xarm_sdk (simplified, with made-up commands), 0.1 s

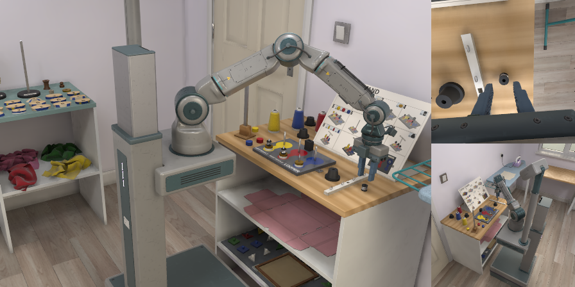R 490 -435 819, -1 1 -100, -1 -100 -1, 34. Base. Camera -705 -1329 1524, 50 77 -39, 84 -54 1
arm.set_servo_cartesian([489.8, -435.0, 818.7, -179.5, 0.4, -0.3])
arm.set_gripper_position(260)
base.move(0.0, 0.0, 0.0)

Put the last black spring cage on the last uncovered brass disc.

arm.set_servo_cartesian([491.2, -436.8, 809.8, -179.7, 0.2, -0.3])
